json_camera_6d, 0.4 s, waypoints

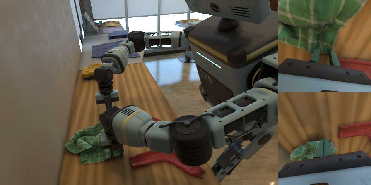R -149 110 885, 9 92 37, 97 -16 16, 2. L -95 268 749, 3 83 55, 97 -15 17, 28. Base. Camera 1445, -4 -84 -55
{"right": {"position": [-0.149, 0.110, 0.885], "rotation": [-0.208, -0.347, 0.915, 0.974, -0.162, 0.161], "gripper": 0.002}, "left": {"position": [-0.095, 0.268, 0.749], "rotation": [-0.229, -0.529, 0.817, 0.973, -0.152, 0.174], "gripper": 0.028}, "base": [0.000, 0.000, 0.000]}

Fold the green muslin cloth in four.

{"right": {"position": [-0.149, 0.110, 0.885], "rotation": [-0.208, -0.347, 0.915, 0.974, -0.162, 0.160], "gripper": 0.002}, "left": {"position": [-0.095, 0.272, 0.752], "rotation": [-0.229, -0.530, 0.816, 0.973, -0.151, 0.175], "gripper": 0.028}, "base": [0.000, 0.000, 0.000]}
